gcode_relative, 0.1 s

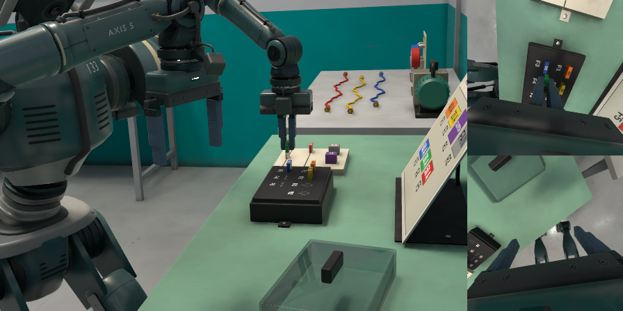R 417 2 243, 0 0 -100, 0 -100 0, 110. L 264 464 121, -1 1 -100, 90 43 0, 8. Base. Camera 1082 -652 486, -64 72 -27, 76 65 -6

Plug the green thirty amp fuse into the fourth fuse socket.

T2 G91 G1 X3.1 Y-7.7 Z-7.7 A0.0 B0.0 C0.0 S0.0
